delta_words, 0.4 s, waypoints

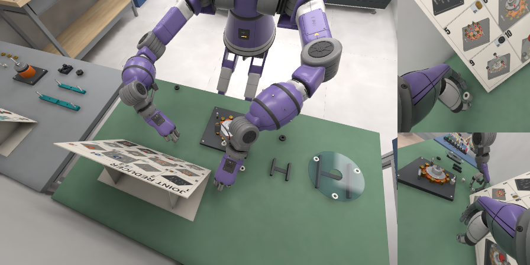R -166 643 346, 0 100 0, 75 0 -66, 28, tips 15 25 124, 24 69 125, 6 69 125, -10 40 66. L 36 664 170, 0 100 0, 44 0 90, 28, tips 15 -25 124, 24 -69 125, 6 -69 125, -10 -40 66. Base. Camera 696, -7 88 48, 100 8 0

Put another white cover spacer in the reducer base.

R right 0t500500500i500500500m500500500r500500500 L down 13 tipaway 0 close 14t500493500i500509500m500507500r501500499
